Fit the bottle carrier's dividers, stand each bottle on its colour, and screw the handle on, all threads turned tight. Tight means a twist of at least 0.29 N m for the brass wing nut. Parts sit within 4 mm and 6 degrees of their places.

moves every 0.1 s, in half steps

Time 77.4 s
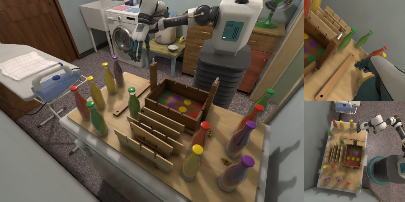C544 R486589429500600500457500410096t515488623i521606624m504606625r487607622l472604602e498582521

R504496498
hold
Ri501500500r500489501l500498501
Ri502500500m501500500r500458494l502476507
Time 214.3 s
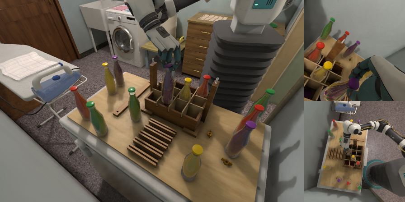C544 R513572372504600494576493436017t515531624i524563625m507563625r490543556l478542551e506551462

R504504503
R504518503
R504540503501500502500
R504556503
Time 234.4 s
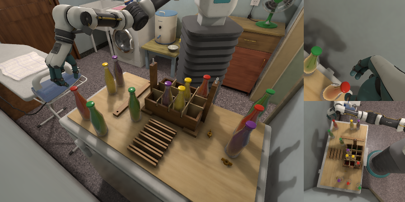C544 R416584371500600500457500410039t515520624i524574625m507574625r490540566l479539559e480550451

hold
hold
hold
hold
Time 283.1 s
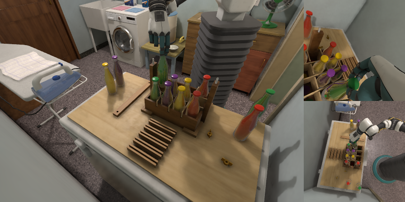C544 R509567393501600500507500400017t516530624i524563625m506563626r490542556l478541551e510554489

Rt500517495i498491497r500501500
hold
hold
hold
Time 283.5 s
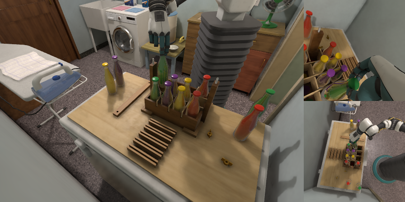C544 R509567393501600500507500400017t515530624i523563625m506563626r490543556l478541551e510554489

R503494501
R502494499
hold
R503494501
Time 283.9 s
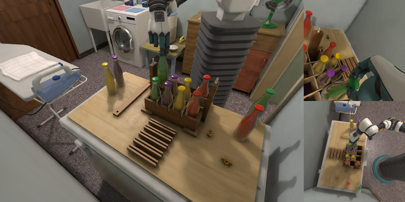C544 R509567393501600500507500400017t515530624i523563625m506563626r490543556l478541551e511554489

hold
hold
R501498506494500505500
R504502509491500509500
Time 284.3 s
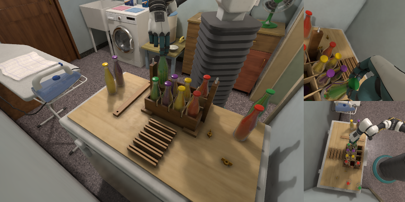C544 R509567393500600500507500400017t515530624i523563625m506563626r490543556l478541551e510553490

R506506508493500508500
R504506505
R503510501
R504512500
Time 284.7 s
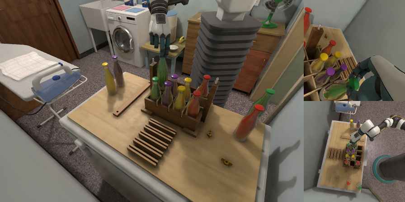C544 R509570394496600495507496400017t515530624i523563625m506563626r490543556l478541551e508552495

R504508500
hold
hold
hold
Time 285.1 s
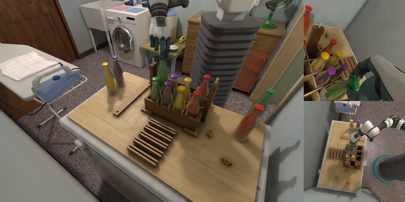C544 R509572394496600496507496400017t515530624i523563625m506563626r490543556l478541551e508552495

R504504500
R504518500
R504540500
R503556501
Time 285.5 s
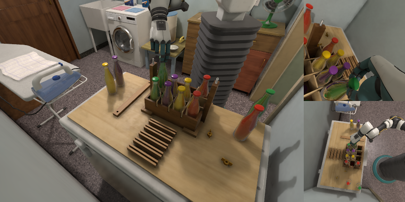C544 R509575393496600495507496400017t515530624i523563625m506563626r490543556l478541551e509555496

R503566501
R503566501
R503548501
R504530503
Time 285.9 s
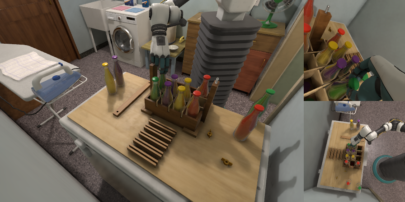C544 R509591393496600496507496400017t515530624i523563625m506563626r490543556l478541551e512562498

R503512501
R503504501t500513496i499494498m500493497
R503498501t500504499i500498499m500497499
Rt500499500i500501500m500501500
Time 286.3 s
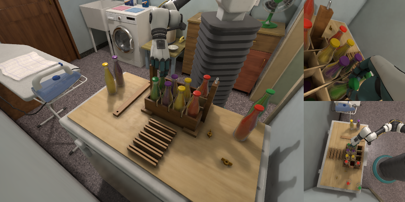C544 R509593393496600495507496400018t515530624i523563625m506563626r490543556l478541551e513564498

Rt500497500i500503500m500503500
Rt500495500i500505500m500505500
Rt500491500i500510500m500511499r500498503l500500503
Rt500493500m500509499r500497504l500499503
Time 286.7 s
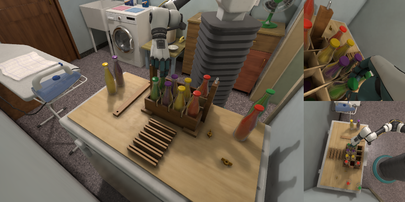C544 R509593393496600495507496400026t515526624i524567625m506567626r490543556l478541551e513563498

Rt500496500i500504500m501505499r500498506l501498506
Rr500499503l500499504
Rr500500502l500500503
Rm500499500r500500502l500500502
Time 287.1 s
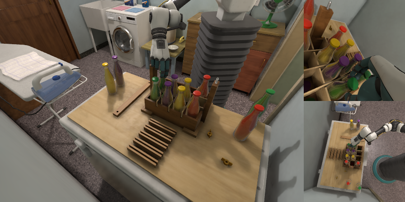C544 R509593393496600495507496400038t514520624i524573625m507573625r490540563l478540558e513563498

hold
Rr500500502
Rr500500502l500500501
Rr500500502
Rr500500502
R503490501l501499501
R503476501
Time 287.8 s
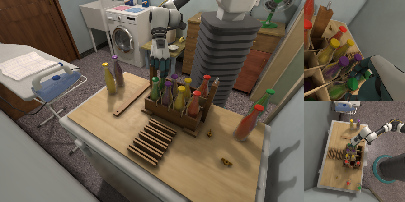C544 R509592393496600495507496400037t514520624i524573625m506573625r490540566l479539559e513563498

R498458496500504500500
R492442488500512500500
R479436474503522501500t501499500i500501500m500501500
R465444459505530502500
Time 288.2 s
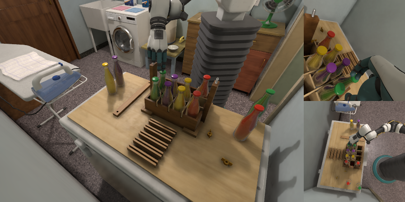C544 R505581390496600497496497400038t515520624i524573625m506573625r490540566l479539560e514562492

R457456456507536501500
R453462462507538501500
R448466478506538504500
R442470499504540505500
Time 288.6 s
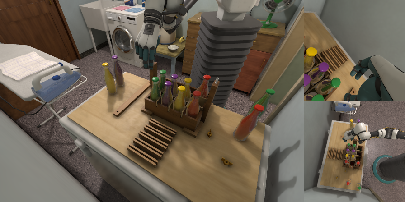C544 R495574383495600503470501404039t515519624i524574625m506574625r490540566l479539560e524564474

R437474516503540507500
R434474529503540507500
R434476538503538507500
R433478545503538507500
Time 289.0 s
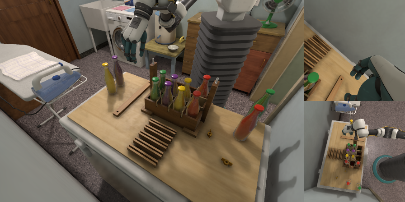C544 R481570389492599507445501416039t515519624i524574625m506574625r490540566l479539560e523561471

R430480553503538507500
R432482557505538506500
R433484560505538506500
R436490561505538506500
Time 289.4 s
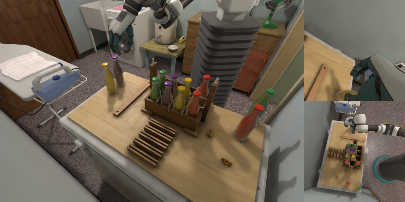C544 R468567399491599512427501432039t515519624i524574625m506574625r490540566l479539560e519557475

R440496561505538506500
R444502564504538505500
R449512566504538505500
R455522570506540504500
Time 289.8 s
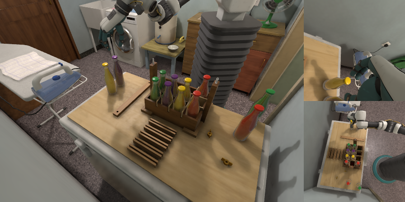C544 R455569414492598518410500457039t515519624i524574625m506574625r490540566l479539560e514555481

R465536572506538504500
R471546575505538502500
R478556575504536503500
R482560570504534503500
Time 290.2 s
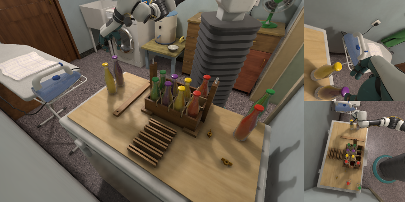C544 R448580429496597523402500483039t515519624i524574625m506574625r490540566l479539560e509553492

R488554554503526501500
R494540534502514499500
R499524516502506499500
hold
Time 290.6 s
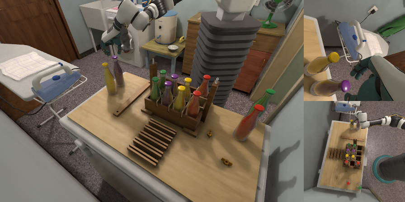C544 R447588435498597524400500492039t515519624i524574625m506574625r490540566l479539560e507552498

hold
hold
hold
R504510503
R506522504
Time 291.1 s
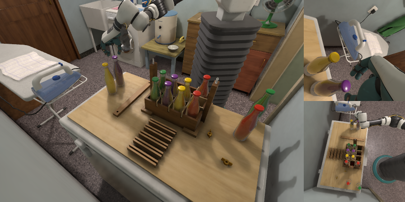C544 R447588435498597525400500492039t515519624i524574625m506574625r490540566l479539560e508553498

R506530504500498500500
R504528503t500505500i500496500m500496500
R503518501
R503506501t500505500i500496500m500496500
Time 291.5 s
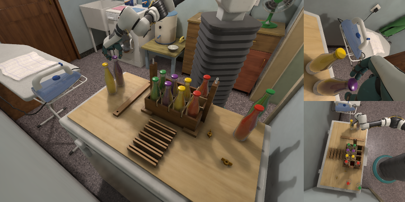C544 R447595435498597525400500491033t515523624i524571625m506571625r490540566l479539560e509556499

Rt500504500i500496500m500496500
Rt500504500i500496500m500496500
Rt499504500i500496500m500496500
Rt499504500i500496500m500496500
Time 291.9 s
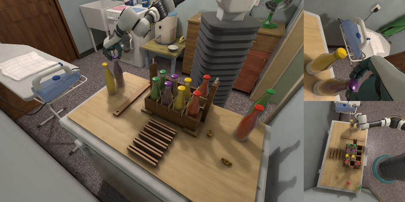C544 R447595435498597525400500491025t515526625i524567625m506567625r490540566l479539560e509556499

Rt500499500i500496500m500501500
Ri500496500m500501500
Ri500495500
Rt500507499i500499500m500497500
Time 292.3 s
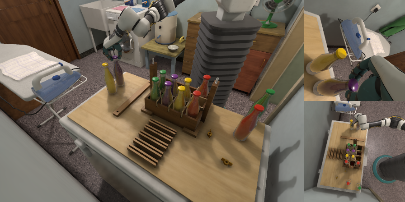C544 R447595435498597525400500491025t515525625i524563626m506568625r490540566l479539560e509556499

Rt500512498i499498499m500495499r500500497l500500498
Rl501500497
Ri499496498m500495498
R504490503t501511497i499494498m500494498r500500497l501500497
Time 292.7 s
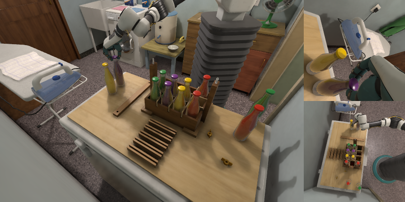C544 R447595435498597525400500491021t515529625i523564625m507566625r490540563l479539557e509556499

R504480503t501512496r500500497
R506464499t501513496i499494498m499493497l500500497
R513446494t501515496i499493498m499492497r500500497
R526436485500496500500t501516495i499492497m499491496l500500498
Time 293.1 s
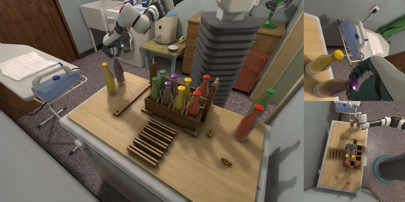C544 R448590434498597525400500491020t516529624i524563625m506566625r491540560l479539554e508554499

R544436475500492500500t501517495i499491498r500501497l500501498
R562446462500488500500
R579458452500484500500
R593464448500476500500r499501499l500501499
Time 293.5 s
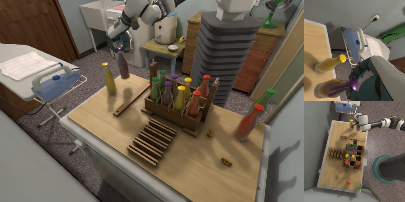C544 R459580427496597524401500484019t516530624i524563625m506566625r491541558l479540552e510556494

R601466452500470500500
R600466464500464500500
R598468474500462500500t500516495i498492497r500501499l500501499
R592470483502462499500
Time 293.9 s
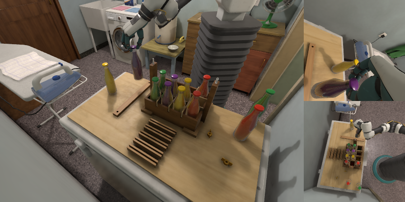C544 R478574418490597522408499461019t516530624i524563625m506566625r490541557l478541552e515562490

R587472488502460499500
R582472490500460500500
R578474492499460498500
R575474491499460498500
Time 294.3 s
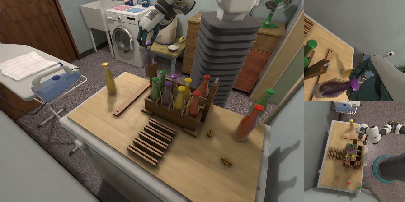C544 R495570416484597519423499436019t515530624i523563625m506566625r490542556l478542551e515564492

R573474490502460499500
R571476486502460499500
R569476483499460498500
R564476481499460498500
